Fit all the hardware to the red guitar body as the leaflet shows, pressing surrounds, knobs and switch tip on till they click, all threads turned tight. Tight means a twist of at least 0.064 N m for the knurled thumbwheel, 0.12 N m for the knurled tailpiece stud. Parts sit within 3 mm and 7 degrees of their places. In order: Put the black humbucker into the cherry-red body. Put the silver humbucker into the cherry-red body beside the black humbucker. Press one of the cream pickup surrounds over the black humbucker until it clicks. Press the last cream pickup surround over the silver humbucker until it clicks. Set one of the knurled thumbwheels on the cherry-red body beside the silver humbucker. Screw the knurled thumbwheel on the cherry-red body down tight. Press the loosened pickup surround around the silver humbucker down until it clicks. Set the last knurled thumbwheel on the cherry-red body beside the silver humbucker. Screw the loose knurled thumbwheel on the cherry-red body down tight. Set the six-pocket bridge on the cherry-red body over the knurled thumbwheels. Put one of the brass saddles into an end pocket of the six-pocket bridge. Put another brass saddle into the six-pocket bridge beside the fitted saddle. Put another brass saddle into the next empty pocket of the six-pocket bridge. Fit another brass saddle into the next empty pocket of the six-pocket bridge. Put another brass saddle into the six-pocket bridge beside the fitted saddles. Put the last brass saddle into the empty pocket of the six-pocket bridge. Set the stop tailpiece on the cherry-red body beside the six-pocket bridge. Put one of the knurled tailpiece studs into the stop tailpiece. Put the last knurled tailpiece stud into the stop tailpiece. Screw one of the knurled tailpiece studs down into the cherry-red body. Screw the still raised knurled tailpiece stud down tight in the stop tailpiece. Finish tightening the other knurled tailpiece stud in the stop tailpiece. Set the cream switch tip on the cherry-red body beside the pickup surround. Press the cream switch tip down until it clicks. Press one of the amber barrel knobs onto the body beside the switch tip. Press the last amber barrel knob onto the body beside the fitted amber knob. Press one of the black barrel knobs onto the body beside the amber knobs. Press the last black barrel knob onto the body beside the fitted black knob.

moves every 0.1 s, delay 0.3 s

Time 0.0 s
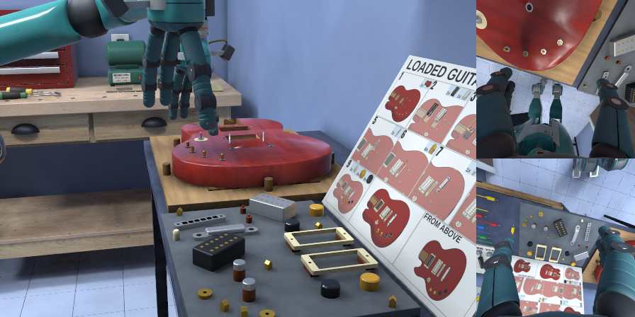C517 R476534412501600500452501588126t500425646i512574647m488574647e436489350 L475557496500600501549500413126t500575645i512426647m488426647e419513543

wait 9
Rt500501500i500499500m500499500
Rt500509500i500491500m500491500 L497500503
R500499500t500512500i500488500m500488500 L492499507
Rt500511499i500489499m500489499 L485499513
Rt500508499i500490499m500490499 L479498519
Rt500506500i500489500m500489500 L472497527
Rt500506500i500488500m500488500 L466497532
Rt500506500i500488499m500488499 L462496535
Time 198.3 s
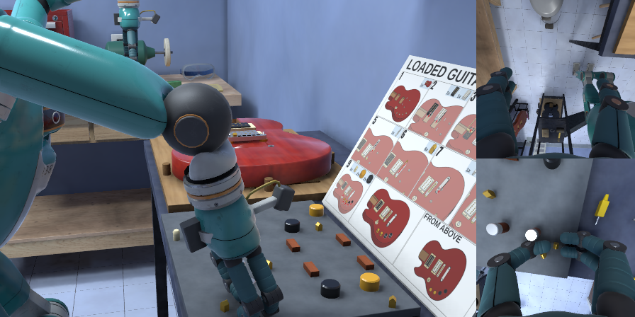C517 R498588389524596511541500409012t500485629i512514630m488514631e413510390 L422548638501600501522501402126t500575645i512426647m488426647e351509654

Rt500505500i500496500m500496500
Rt500506500m500495500
Ri500496500m500495500
Rt500504500i500495500m500495500
Rt500503500m500495500
Rt500498500i500495501m500500499
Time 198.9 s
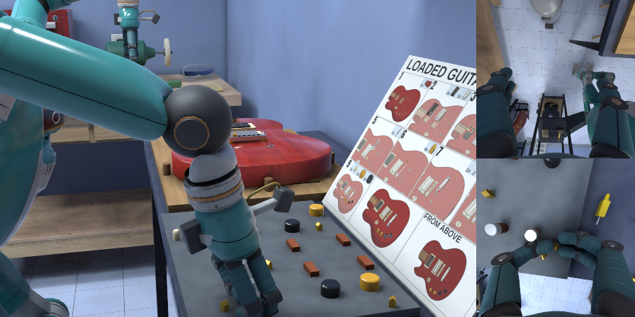C517 R498588389524596511541500409004t500489629i512511630m488511631e413510390 L422548638501600501522501402126t500575645i512426647m488426647e351509654

Rt500500499i500501500m500498499
Rt500501498i500501499
Rt500502499i500501499m500498499
hold
hold
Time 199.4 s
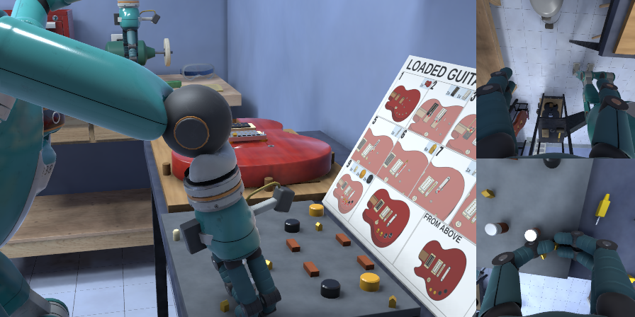C517 R498588389524596511541500409001t500490630i512507631m488509631e413510390 L422548638501600501522501402126t500575645i512426647m488426647e351509654

R500495500
R500488500
R500480502
R501476506
R501478515
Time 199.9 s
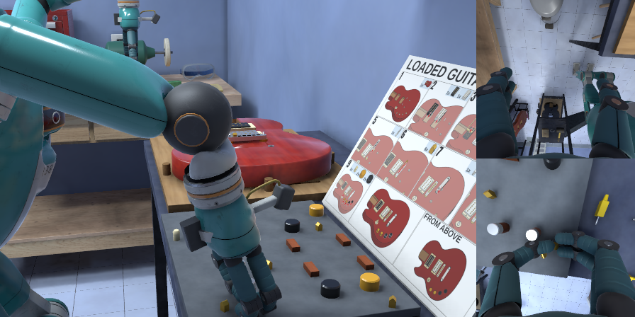C517 R498587389524596511541500409001t500490630i512507630m488509631e413510390 L422548638501600501522501402126t500575645i512426647m488426647e351509654

R501481524
R500485535
R500488544
R501490550
R501491553500500501500
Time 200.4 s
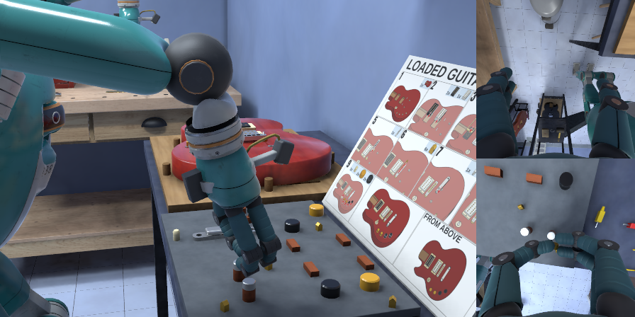C517 R498576397524596511541500409001t500490630i512507630m488509631e411508390 L422548638501600501522501402126t500575645i512426647m488426647e351509654

R501491553
R501491553
R501491554
R501492554
R501492554
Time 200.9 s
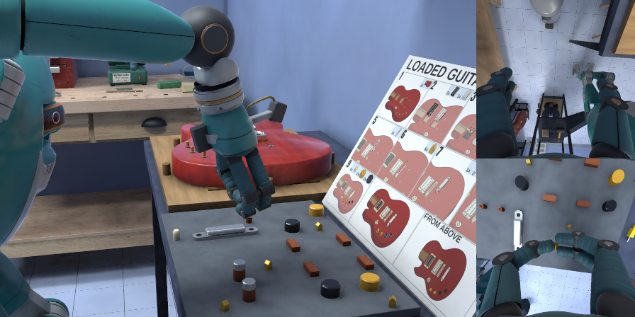C517 R497570424523597510541500409001t500490630i512507630m488509631e414509391 L422548638501600501522501402126t500575645i512426647m488426647e351509654

R501492554500500501500
R501493554e539511516
R501494554e539509520
R500494554e541508526
R500496554e541507530
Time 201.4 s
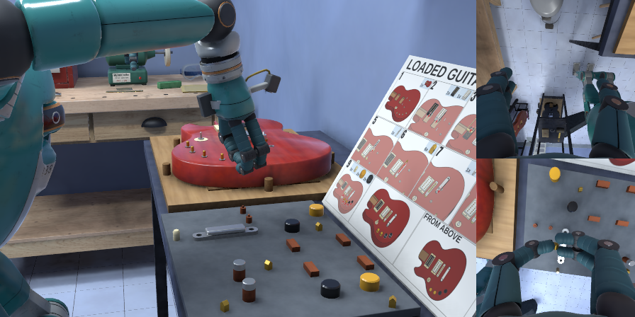C517 R497566454522597510541500409001t500490630i512507630m488509631e430515395 L422548638501600501522501402126t500575645i512426647m488426647e351509654

R500496554500500500500
R500497554
R501498554
R500498554500500500500
R500499554
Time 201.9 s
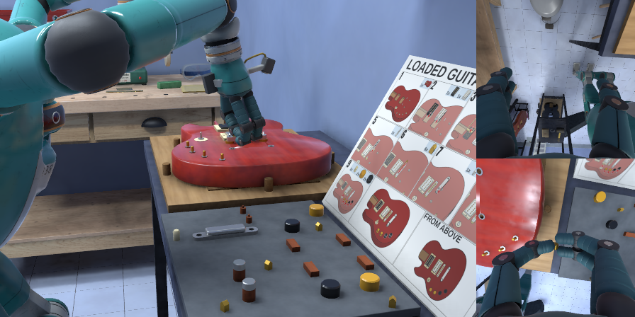C517 R497563483522597510541500409001t500490630i512507630m488509631e452519409 L422548638501600501522501402126t500575645i512426647m488426647e351509654

R500501554
R500503554500500501500e521498550
R500504552e517499550
R500507545e512502542
R500510536500499499500
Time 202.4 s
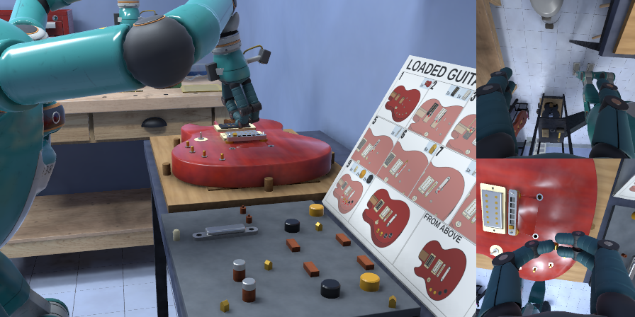C517 R497563513521597510541500409001t500490630i512507630m488509631e469521433 L422548638501600501522501402126t500575645i512426647m488426647e351509654

R500512524
R500513513
R500510505
R500506501
R500503500
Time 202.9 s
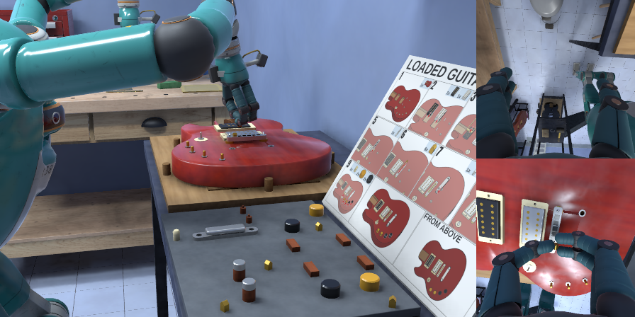C517 R497568532520597509541500409001t500490630i512507630m488509631e475522454 L422549638501600501522501402126t500575645i512426647m488426647e351509654

hold
hold
R500503500
R499505500
R499504500
R500503500
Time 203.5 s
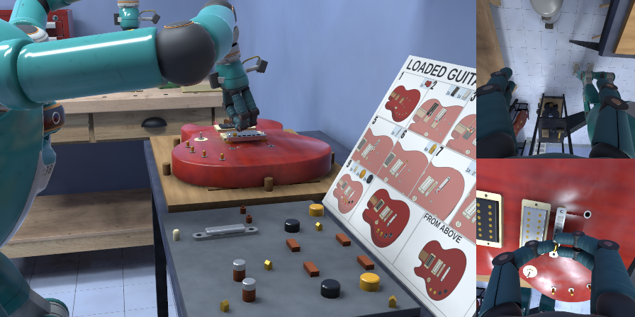C517 R497570533521597510541500409001t500490630i512507630m488509631e475524455 L422548638501600501522501402126t500575645i512426647m488426647e351509654

hold
R500502500
hold
hold
hold
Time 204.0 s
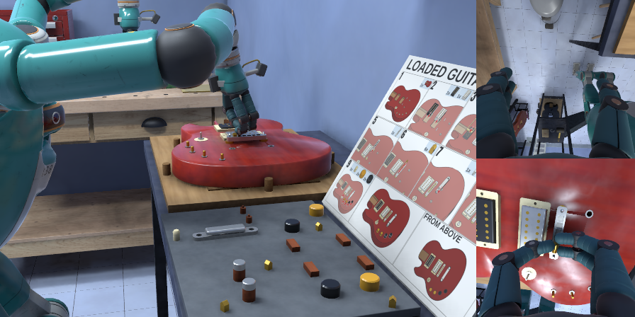C517 R497572533521597510541500409001t500490630i512507630m488509631e475525455 L422548638501600501522501402126t500575645i512426647m488426647e351509654

R500501500
R500502499
R500503499
R500502500
hold
hold
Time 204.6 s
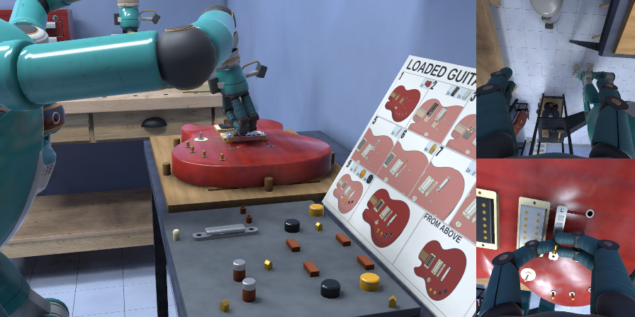C517 R497573533521597510541500409001t500490630i512507630m488509631e475525455 L422548638501600501522501402126t500575645i512426647m488426647e351509654

hold
Rt500501500
Rt500500501m500499500
Rt500498500i500502500m500502500
Rt500497499i500503500m500503500
R500501500t500495499i500506500m500505500
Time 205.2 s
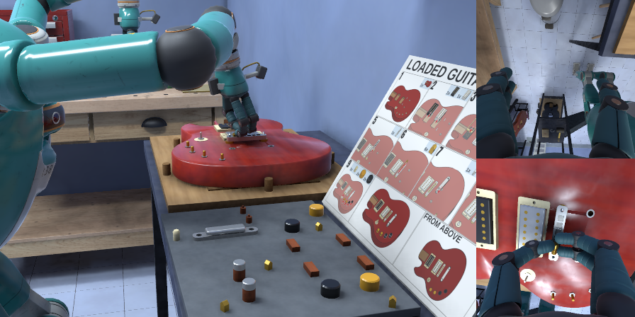C517 R497574533521597510541500409001t500490630i512507630m488509631e475526455 L422548638501600501522501402126t500575645i512426647m488426647e351509654

hold
Rt500498500
Ri500502501
R500496499
R500488498
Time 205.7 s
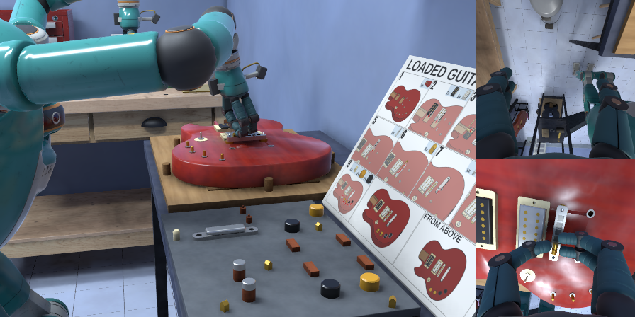C517 R497574533521597510541500409010t500485629i512512630m488513631e475526455 L422548638501600501522501402126t500575645i512426647m488426647e351509654

R500483492
R500483483500499500500
R499485472500498500500
R498489461500497500500
R498493452500496501500
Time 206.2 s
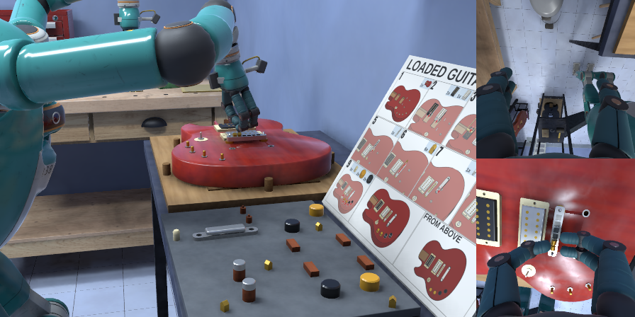C517 R497570532521597510541500409012t500485629i512514631m488514631e475524454 L422548638501600501522501402126t500575645i512426647m488426647e351509654

R498496448500495501500
R498498447500494500500
R497500447500494500500
R497501447500494500500
R498502446500494500500e463493455
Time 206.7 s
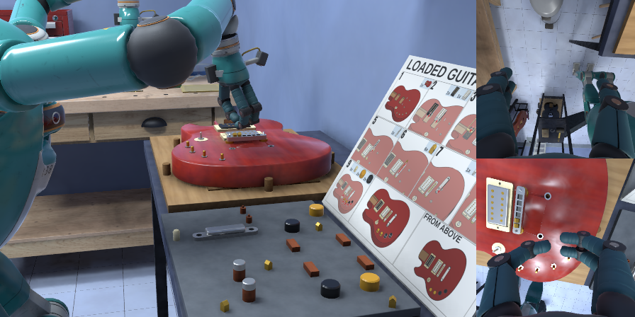C517 R496564510520597511547500412012t500485629i512514631m488514631e468522433 L422548638501600501522500402126t500575645i512426647m488426647e351509654

R498502446500494500500
R497503446500494500500
R497505447500494500500
R498505447500494500500
R498506446500494500500
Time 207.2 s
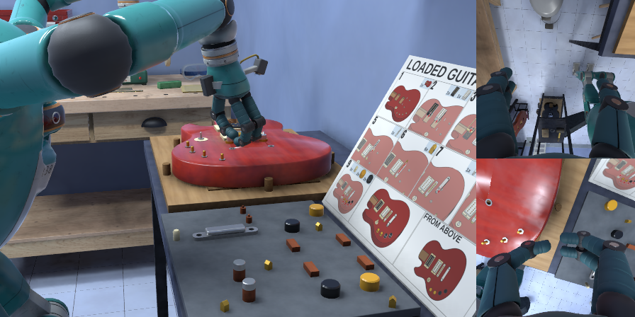C517 R495565481520597514557500418012t500485629i512514631m488514631e450519407 L422548638501600501522500402126t500575645i512426647m488426647e351509654

R497507446500494500500
R497508447500494500500
R497508447501493500500
R497509447501493500500
R497509447500494500500e477494496
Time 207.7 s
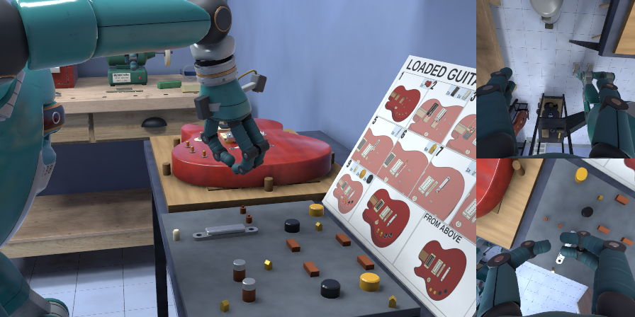C517 R494568451519597516566500425012t500485629i512514631m488514631e427513393 L422548638501600501522500402126t500575645i512426647m488426647e351509654

R497509447500494500500e482497497
R497509448500494500500e486498498
R497510448500495500500
R497511448500495500500
R497513452499495500500
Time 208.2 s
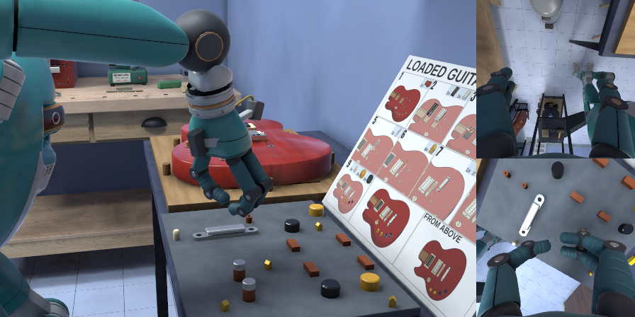C517 R493572423517597520574501433012t500485629i512514631m488514631e412508390 L422549638501600501522501402126t500575645i512426647m488426647e351510654

R498515461499496500500
R498516473
R499516485500499500500
R500513494
R500509498
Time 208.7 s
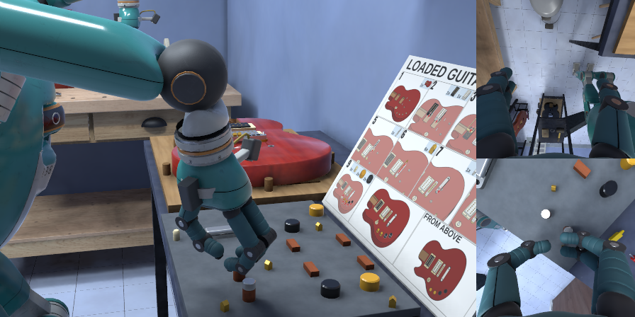C517 R492579397516596521580500440012t500485629i512514631m488514631e410508390 L422548638501600501522501402126t500575645i512426647m488426647e351510654

hold
R500501500
hold
hold
R500504501500501500500
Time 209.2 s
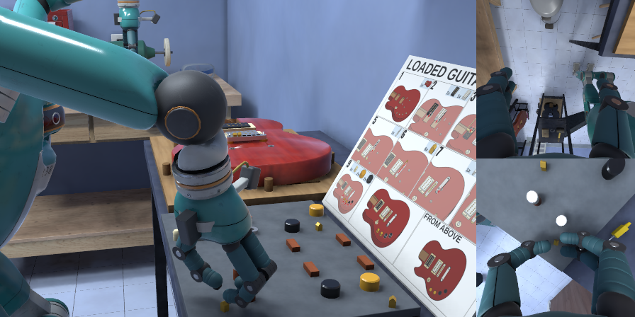C517 R491584392515596522580500440012t500485629i512514631m488514631e412509390 L422548638501600501522501402126t500575645i512426647m488426647e351510654

R501508501500502499500
R501508501
R500506500
R500504500
R500503500
hold
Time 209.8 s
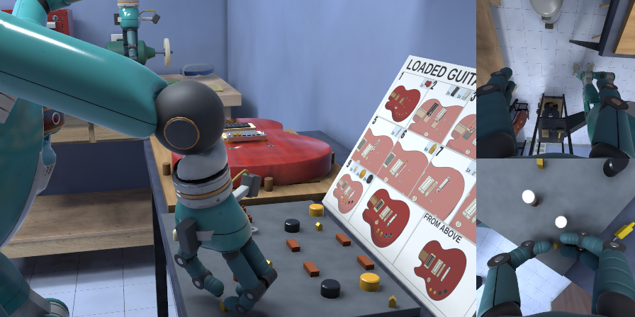C517 R492587393517596521579500439012t500485629i512514631m488514631e412509390 L422548638501600501522501402126t500575645i512426647m488426647e351510654

R500501500
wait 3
Rt500506500i500495500m500494500
hold
Ri500495500m500494500
Rt500504500i500495500m500494499
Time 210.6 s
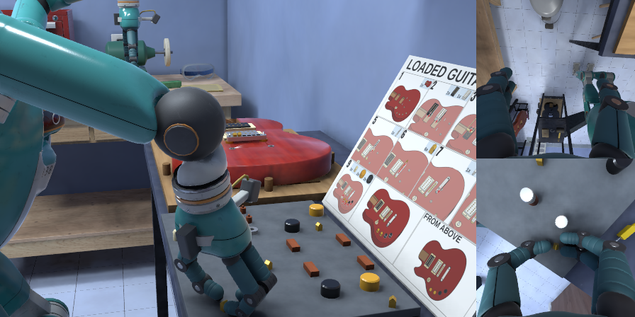C517 R492588392517596521579500439012t500485629i512514631m488514631e412510390 L422548638501600501522501402126t500575645i512426647m488426647e351510654

Rt500499500i500495500m500499499
Rt500500498i500500499m500498498
Ri500501499
Rt500503498i500500499m500497499
Rt500503499m500498500
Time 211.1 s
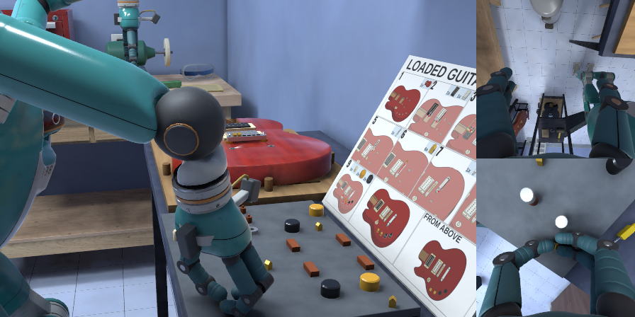C517 R492588392517596521579500439001t500489631i512507631m488509632e412510390 L422548638501600501522501402126t500575645i512426647m488426647e351510654

hold
Rm500497499
R500497500
R500492500
R500485501
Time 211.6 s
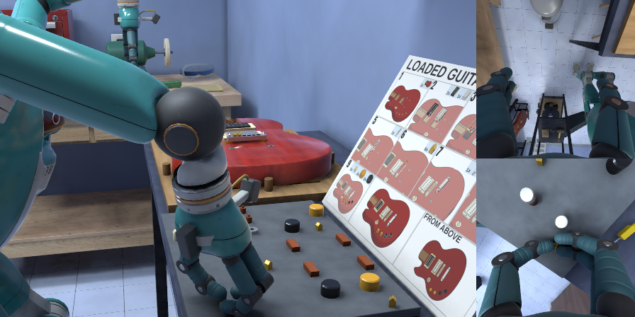C517 R492588392517596521579500439001t500490629i512506630m488509632e412510390 L422548638501600501522501402126t500575645i512426647m488426647e351510654

R500478503
R501476510500501500500
R502479519500502501500
R502483529500503501500
R503487539500503500500e499501499
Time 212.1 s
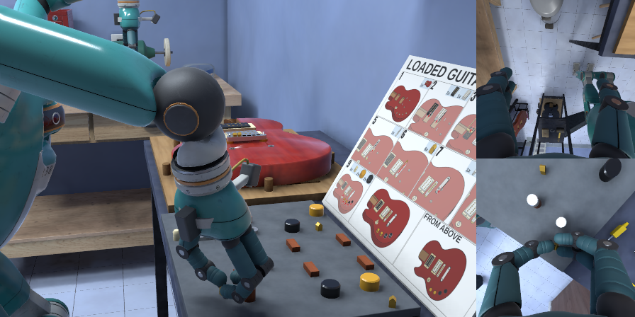C517 R492582393517596521579500439001t500489630i512506630m488509632e411508390 L422548638501600501522501402126t500575645i512426647m488426647e351510654

R504489546500504500500
R504490550500504500500
R504491552500505500500
R504490553500505500500
R504491553500505501500
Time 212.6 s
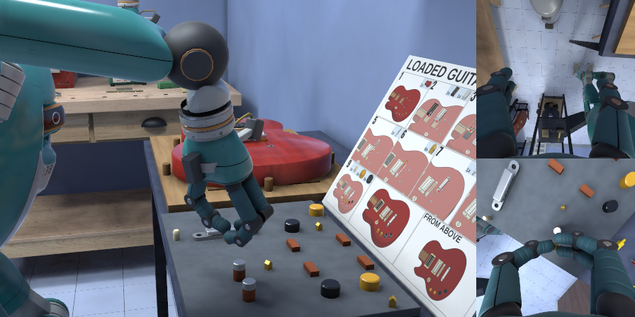C517 R493573410517596520576500435001t500489630i512506630m488509632e410508390 L422548638501600501522501402126t500575645i512426647m488426647e351509654

R504491553500506501500
R504491553500506500500
R504491553500506500500
R504493553500506500500
R504494553500506500500
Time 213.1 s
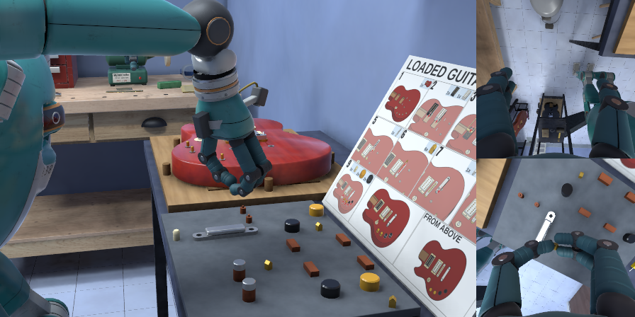C517 R494568439518597517569500428001t500489630i512506630m488509632e420511392 L422548638501600501522501402126t500575645i512426647m488426647e351509654

R504494553500506500500e543510524
R504494553500507500500
R503496553500507500500
R503498553500506501500
R504498553500506501500
